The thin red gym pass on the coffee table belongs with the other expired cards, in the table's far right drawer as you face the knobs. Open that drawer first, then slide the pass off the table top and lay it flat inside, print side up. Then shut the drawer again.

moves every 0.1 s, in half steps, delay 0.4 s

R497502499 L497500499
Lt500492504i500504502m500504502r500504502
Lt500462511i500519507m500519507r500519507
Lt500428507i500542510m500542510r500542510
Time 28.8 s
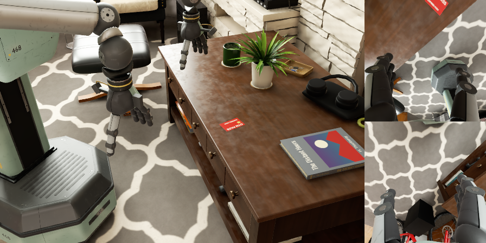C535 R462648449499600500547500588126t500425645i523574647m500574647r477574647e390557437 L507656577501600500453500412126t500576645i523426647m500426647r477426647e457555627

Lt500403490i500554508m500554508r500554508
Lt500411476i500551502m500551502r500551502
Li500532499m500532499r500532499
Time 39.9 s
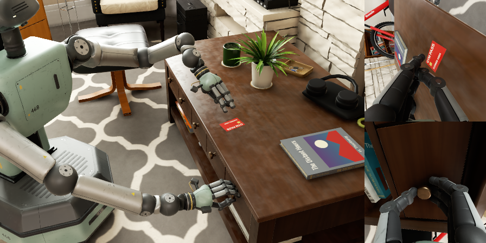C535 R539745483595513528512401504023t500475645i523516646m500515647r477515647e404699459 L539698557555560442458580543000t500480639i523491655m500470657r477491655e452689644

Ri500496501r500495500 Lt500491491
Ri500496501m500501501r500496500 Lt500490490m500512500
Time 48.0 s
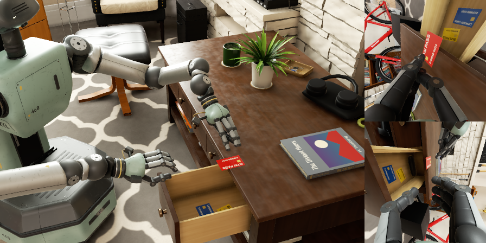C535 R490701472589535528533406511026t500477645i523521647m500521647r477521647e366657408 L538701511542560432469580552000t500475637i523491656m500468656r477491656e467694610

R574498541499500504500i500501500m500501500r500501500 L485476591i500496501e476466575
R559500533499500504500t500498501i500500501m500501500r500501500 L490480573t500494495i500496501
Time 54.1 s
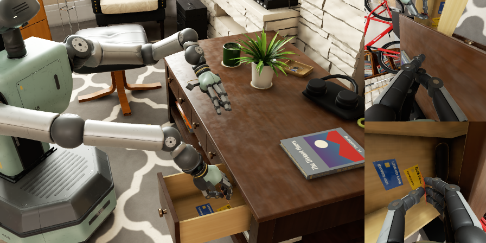C535 R531735475550585516582448525000t500490644i523505647m500506647r477506647e419659470 L533692545542560432469580552000t500475636i523491655m500467656r477491656e458683640

R507536502e505538542 Lt500493494m500517498
R499540503e500530521 Lt500492493m500514498
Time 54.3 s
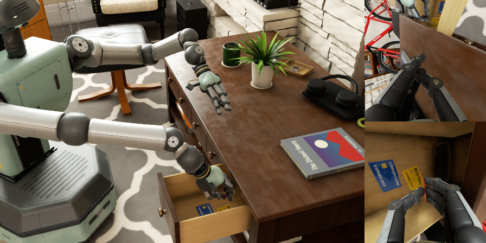C535 R531735475550585515582447524000t500490644i523505647m500506647r477506647e419660470 L533692545542560432469580552000t500475636i523491655m500467656r477491656e458683640

R488534495 Lt500494495m500514498
R478532490 Lt500492494
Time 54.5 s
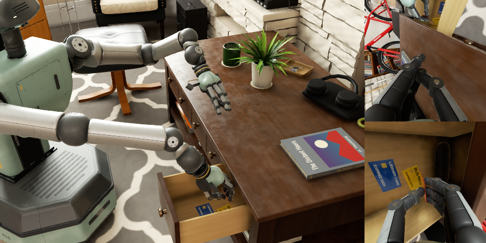C535 R531735475550585515581447524000t500490644i523505647m500506647r477506647e419660470 L533692545542560432469580552000t500475636i523491655m500467657r477491656e458683640

R472530490 Lt500494496
R472528490 Lt500494495
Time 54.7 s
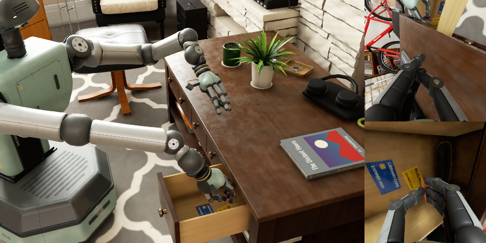C535 R532741475550585515582448525000t500490644i523505647m500506647r477506647e420665475 L533692545542560432469580552000t500476636i523491655m500468656r477491656e458683640

R473532494 Lt500493494
R477534495 Lt500493493m500514499
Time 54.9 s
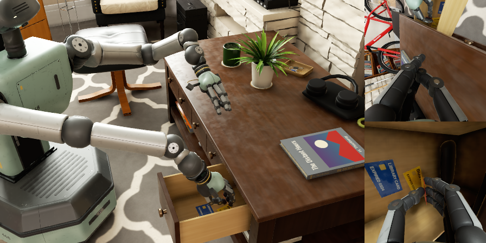C535 R531744475550585515581447524000t500490644i523505647m500506647r477506647e419665471 L533692545542560432469580552000t500475636i523491655m500468656r477491656e458683640

R482532495
R489522497 Lt500494494
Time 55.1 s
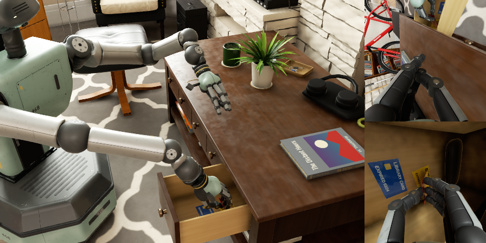C535 R529746474551585515581447524000t500490644i523505647m500506647r477506647e418665467 L533692544542560432469580552000t500475636i523491655m500467656r477491656e458683640

Rm500498499r500498499 Lm500514499
hold
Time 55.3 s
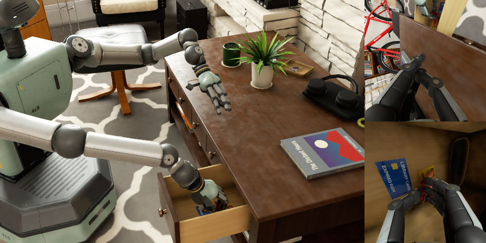C535 R525750473551585515581447524000t500488645i523506647m500506647r477506647e416666460 L533692545542560432469580552000t500475636i523491655m500467656r477491656e458683640

Lt500493494
Rt500507497i500497499m500499500r500499500
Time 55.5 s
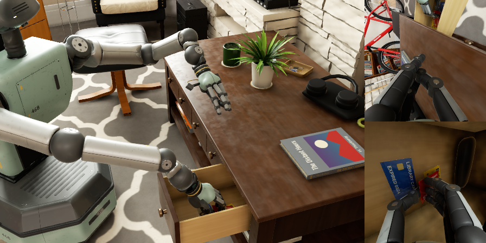C535 R524753472551585515581447524003t500486646i523507647m500507647r477507647e415667459 L533692545542560432469580552000t500475636i523491655m500467656r477491656e458683640

R497504499t500503499i500499500 Lt500495496
Rt500499500i500501500m500501500r500501500 Lt500494495
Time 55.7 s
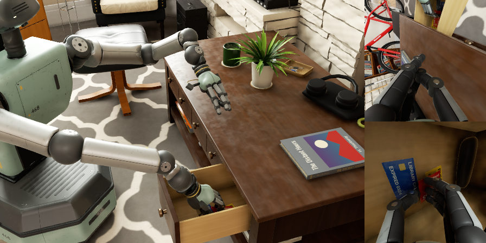C535 R524753472551584516581446524004t500485646i523507647m500506647r477506647e415667459 L533692545542560432469580552000t500475636i523491655m500467656r477491656e458683640

Lt500493495m500514498
Rt500499500i500501500m500501500r500501500 Lt500491492
Ri500501500m500501500r500501500 Lt500493495
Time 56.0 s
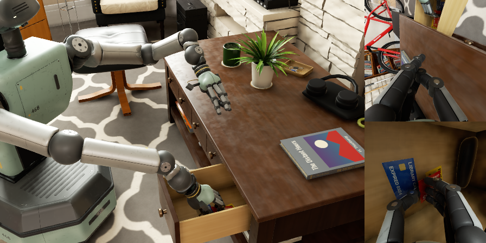C535 R524754472551584516581446524004t500485646i523507647m500507647r477507647e415667459 L533692545542560432469580552000t500475636i523491655m500467656r477491656e458683640

Rt500497499i500504500m500504500r500504500 Lt500491492
Rt500495499i500510500m500509500r500509500 Lt500494495m500514499
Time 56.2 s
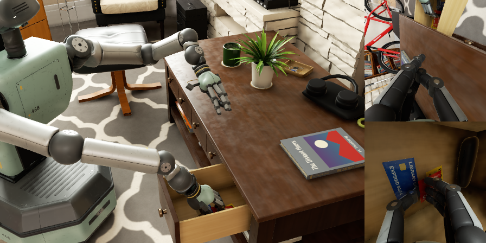C535 R524754472551585516581447524006t500483647i523508647m500508647r477508647e415667459 L533692545542560432469580552000t500475636i523491655m500467656r477491656e458683640

Rt500496498i500508500m500508500r500508500
Rt500499499m500505500r500505500 Lm500514500
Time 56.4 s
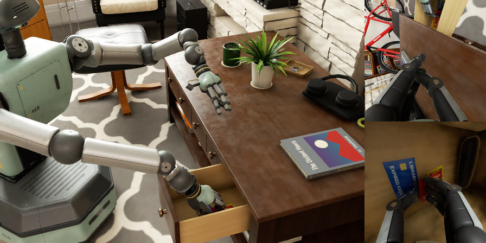C535 R524754472551585515581447524007t500483647i523508647m500508647r477508647e416667459 L533692545542560432469580552000t500474636i523491655m500467655r477491656e458683640

Rt500502499
Lm500515499
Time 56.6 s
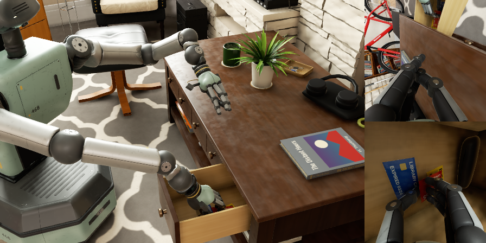C535 R524754472550585515581447524012t500481646i523511647m500511647r477511647e416667459 L533692545542560432469580552000t500474636i523491655m500467655r477491656e458683640

Lm500519497
R489500497t500502500 Lm500516498
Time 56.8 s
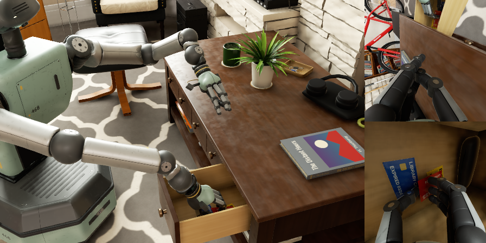C535 R524754472550585515581447524018t500479645i523516647m500516647r477516647e416667460 L533692545542560432469580552000t500474636i523491655m500466656r477491656e458683640

R481500494 Lm500514498
R478498490 Lm500514499
